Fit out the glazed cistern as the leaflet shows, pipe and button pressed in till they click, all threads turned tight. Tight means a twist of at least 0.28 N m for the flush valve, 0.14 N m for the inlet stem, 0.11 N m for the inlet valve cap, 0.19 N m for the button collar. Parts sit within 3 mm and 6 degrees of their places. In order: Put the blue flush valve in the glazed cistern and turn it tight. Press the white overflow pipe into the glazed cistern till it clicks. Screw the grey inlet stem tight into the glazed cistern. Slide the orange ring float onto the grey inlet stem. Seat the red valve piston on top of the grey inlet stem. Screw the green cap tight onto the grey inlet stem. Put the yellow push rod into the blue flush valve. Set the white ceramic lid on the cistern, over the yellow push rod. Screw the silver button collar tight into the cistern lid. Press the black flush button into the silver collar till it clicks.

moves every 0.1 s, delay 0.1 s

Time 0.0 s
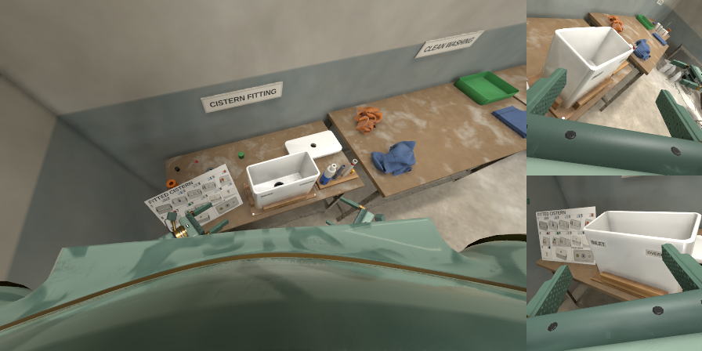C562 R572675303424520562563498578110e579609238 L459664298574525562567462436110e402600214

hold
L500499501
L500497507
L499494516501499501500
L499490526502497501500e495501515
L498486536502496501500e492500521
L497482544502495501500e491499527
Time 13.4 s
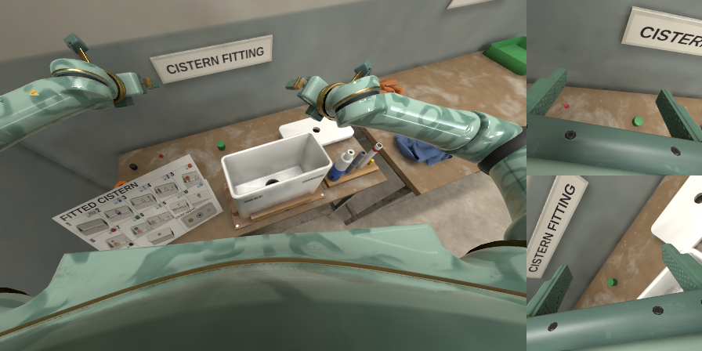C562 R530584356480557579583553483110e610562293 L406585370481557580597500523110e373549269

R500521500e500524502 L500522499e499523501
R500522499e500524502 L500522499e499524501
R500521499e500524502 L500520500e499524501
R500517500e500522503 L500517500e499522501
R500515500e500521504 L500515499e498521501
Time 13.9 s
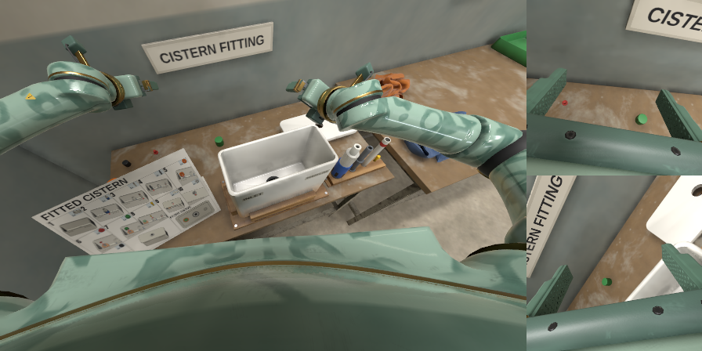C562 R530584354480557579583553483110e610563291 L406584368481557580597500523110e372550267

R500511499e500517503 L500511499e499517501
R500507499e500512501 L500507500e500512501
R500503499e499506500 Le500506500
hold
hold
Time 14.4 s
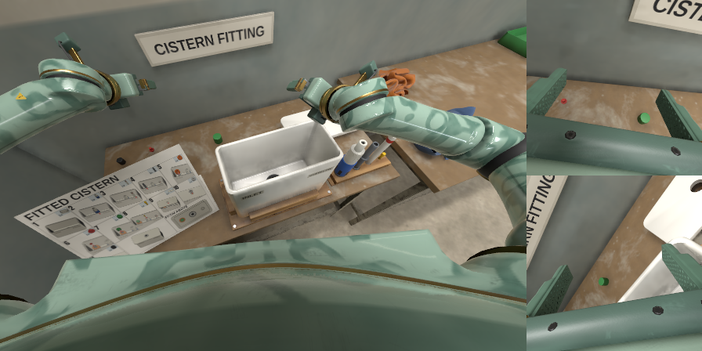C562 R530582352480557579583553483110e610563291 L406582366481557580597500523110e372551265

hold
R505503499496500499460
R511506498492500498460
R518510497488500497460
R524513495484500496482
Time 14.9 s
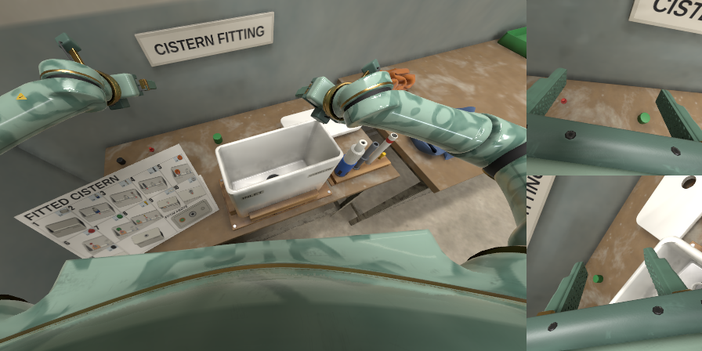C562 R533584351481564575584550479067e612562290 L406582366481557580597500523110e372551265

R532515494482500495500
R539518493482500495500
R544520493482500495500
R546520493482500496500
R547520493482500496500
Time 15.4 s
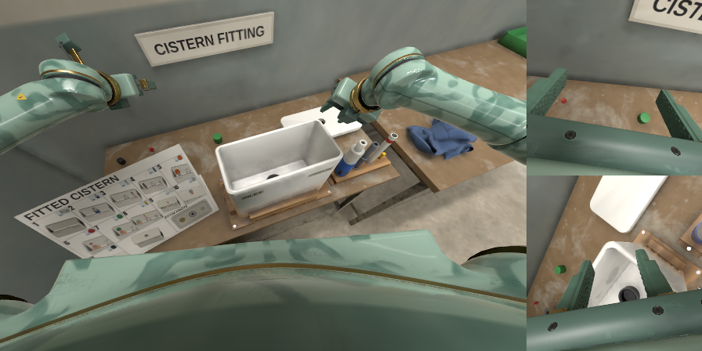C562 R552594348487586550588533466052e620554284 L406582366481557580597500523110e372551265

R546520492482500495500
R545519492482500495500
R542517493482501495500
R535515493482501495500
R528512493482500495500
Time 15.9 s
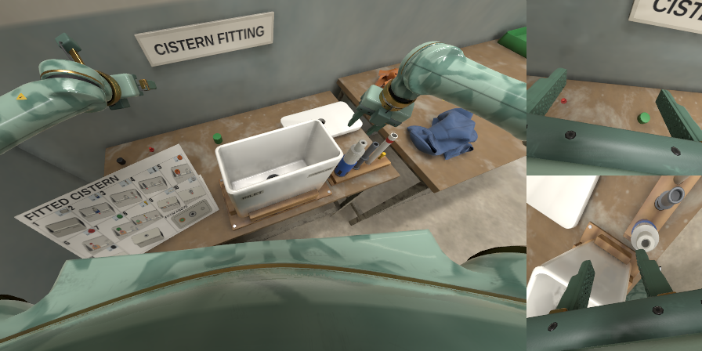C562 R576604344495598519589513457052e626549278 L406582366481557580597500523110e372551265

R520508495486500496500
R513505496490500497500
R507502497495500498500 L500500499
hold
hold
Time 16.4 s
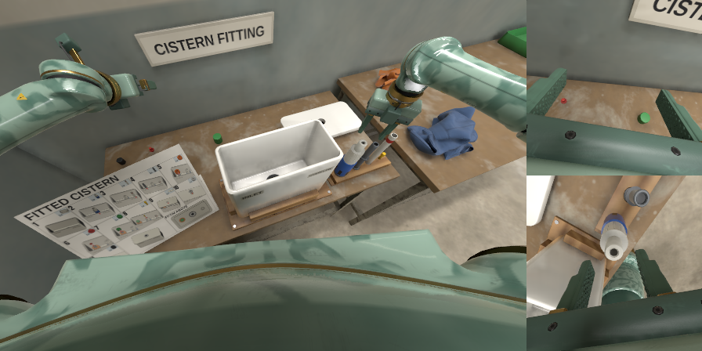C562 R584607342500600500590500456052e624549281 L406582366481557580597500523110e372551265

hold
R498505499
R497511497
R498518497
R498524497
R499527499
